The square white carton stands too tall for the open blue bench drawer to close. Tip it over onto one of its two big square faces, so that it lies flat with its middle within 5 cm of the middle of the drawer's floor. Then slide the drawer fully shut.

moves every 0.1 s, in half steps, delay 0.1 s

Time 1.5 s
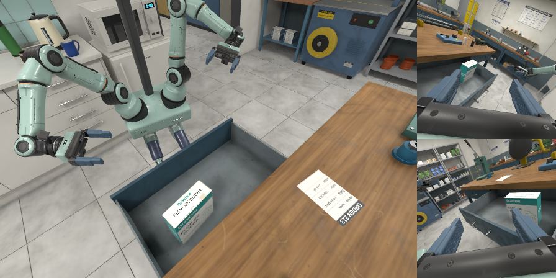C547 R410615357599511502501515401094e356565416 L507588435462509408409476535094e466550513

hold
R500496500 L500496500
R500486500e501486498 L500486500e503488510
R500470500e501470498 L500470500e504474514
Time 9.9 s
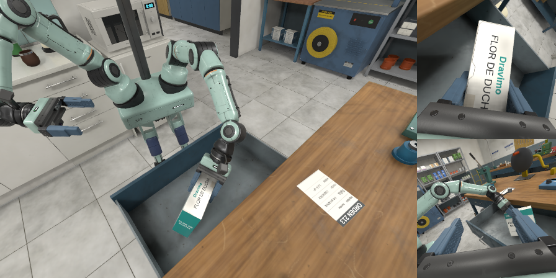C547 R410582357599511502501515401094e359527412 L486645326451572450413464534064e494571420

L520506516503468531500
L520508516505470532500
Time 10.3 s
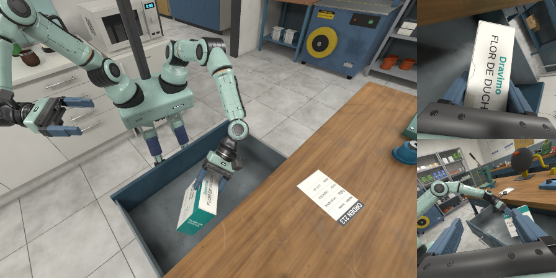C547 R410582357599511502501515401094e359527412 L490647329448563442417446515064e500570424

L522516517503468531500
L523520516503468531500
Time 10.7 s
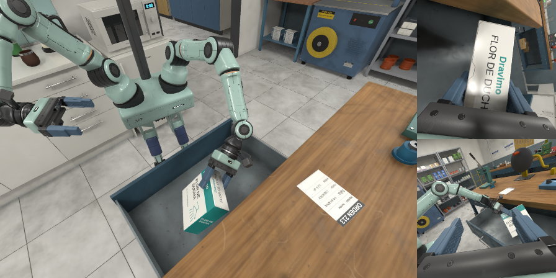C547 R410582357599511502501515401094e359527412 L494650332450554433429430497064e507571428

L525534517503470531500
L523536516503472528500e529530515
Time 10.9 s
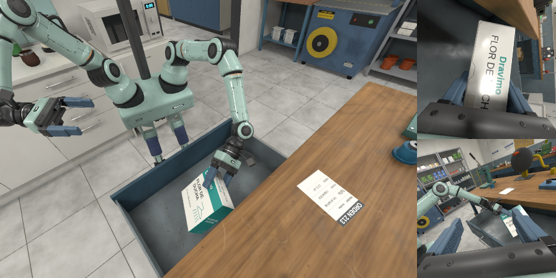C547 R410582357599511502501515401094e359527412 L496653334451551429437423489064e510573430

L519532515503476525500
L513520510502484517500
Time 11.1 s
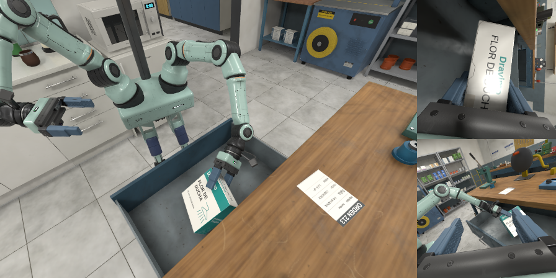C547 R410582357599511502501515401094e359527412 L499656335454547425446418482064e514576432

hold
hold
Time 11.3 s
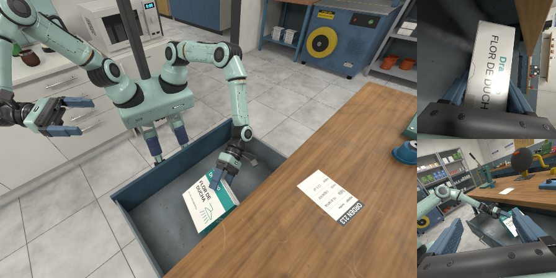C547 R410582357599511502501515401094e359528412 L500659336456545422452415478064e515578433

hold
L508504503500500500530
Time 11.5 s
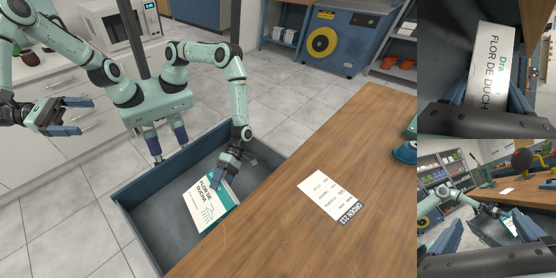C547 R410582357599511502501515401094e359527412 L500659337456545422453415477064e515578433

L518510509501500498500
L527524514501500496500
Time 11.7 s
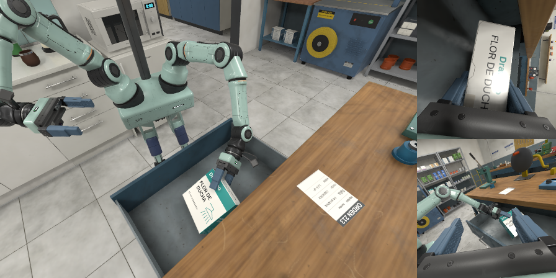C547 R410582357599511502501515401094e359527412 L500659336456545422453415477075e515578433

L530534514503500492500
L526538513503500492500
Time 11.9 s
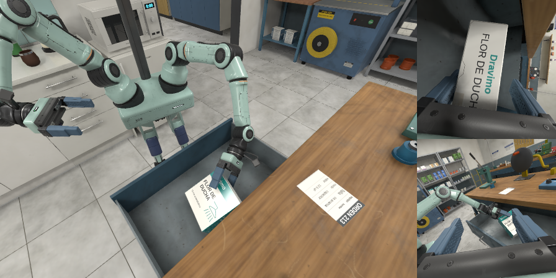C547 R410582357599511502501515401094e359527412 L503661338456546422452415477094e516579433

L520534511505500491500
L520526511508500483500
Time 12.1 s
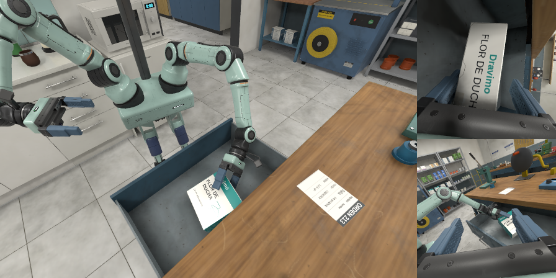C547 R410582357599511502500515401094e359528412 L505664339458547423450417476094e516581433

L523514510512500476500
L536504516512500476500
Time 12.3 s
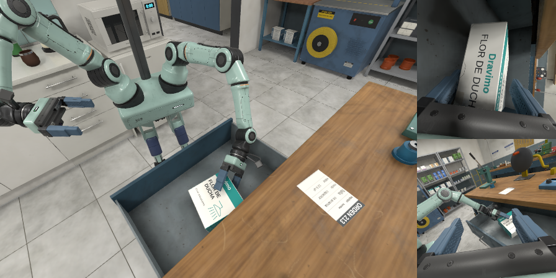C547 R410582357599511502501515401094e359528412 L507668340459551424447419475094e516582433

L547500525511500480500
L551496526508500483500
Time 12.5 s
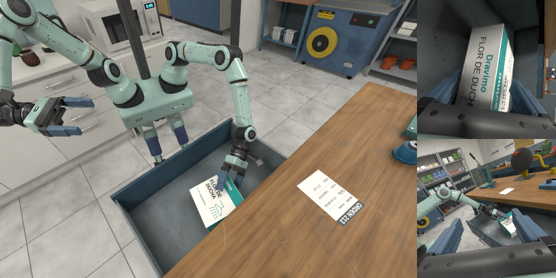C547 R410582357599511502501515401094e359527412 L510668341464557426440425472094e515579432

L547490522506500487500
L529494515
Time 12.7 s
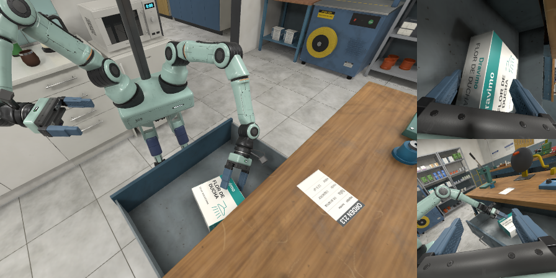C547 R410582357599511502501515401094e359527412 L515668343467560427436429470094e516577433

L512498507502500497500
hold
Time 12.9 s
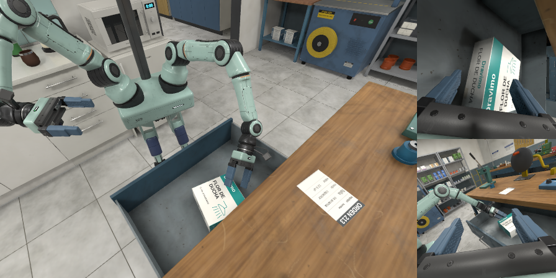C547 R410582357599511502501515401094e359527412 L518667345469562428434432469094e516575434

hold
hold
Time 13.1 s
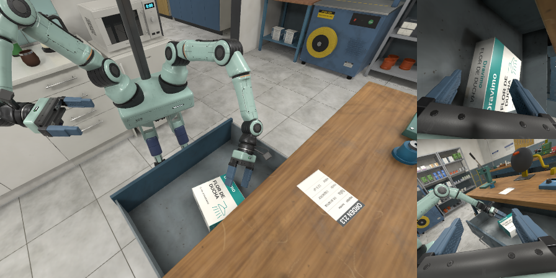C547 R410582357599511502501515401094e359528412 L518667345469563429434432468094e516575434

L498468512502500497500
L496434525504500495500
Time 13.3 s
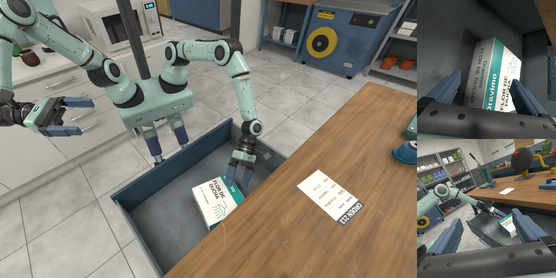C547 R410582357599511502501515401094e359528412 L518667345469563429434432468094e516575434

L490404541506498492500
L479402555510498490460
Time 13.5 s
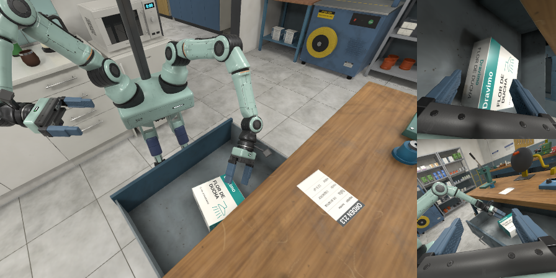C547 R410582357599511502501515401094e359528412 L518662347470564429433433468094e515569436

L465404567513498490460
L453412575513498490460
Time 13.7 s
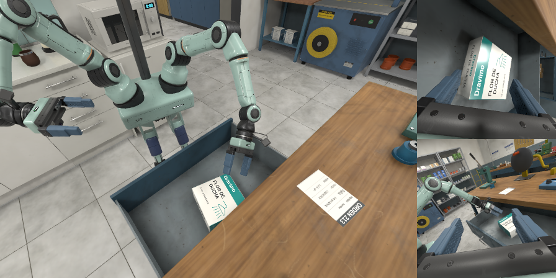C547 R410582357599511502501515401094e359528412 L517652352473567431431436465086e513559440

L444426583514496488460
L436440590516494487460
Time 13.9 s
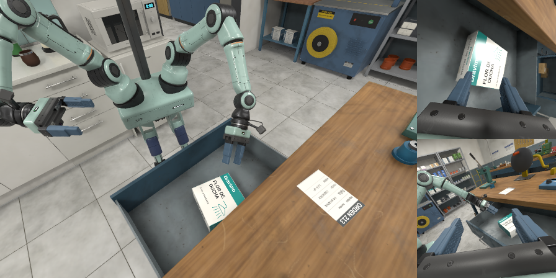C547 R410582357599511502501515401094e359528412 L513644359476571433430440462046e509548446

L429456592515494484483
L425470594518494481500
